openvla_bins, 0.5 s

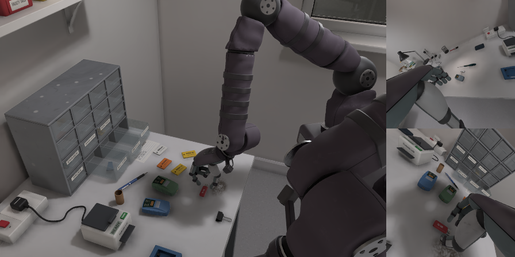R 41 187 1122, 0 80 60, -94 -21 28, 16, tips 15 19 140, 15 65 141, 7 35 80, -9 32 70, -22 32 63. L 57 278 485, 0 80 60, 98 -11 15, 114, tips 15 24 137, 21 -109 141, 4 -109 141, -13 -110 136, -28 -111 118. Camera 1605, 0 -80 -60

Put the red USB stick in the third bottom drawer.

127 132 132 128 128 128 36 128 128 128 128 128 128 128 128 128 128 128 128 128 128 128 128 128 128 128 128 128 255 128 128 128 128 128 128 128 128 128 128 128 128 128 128 128
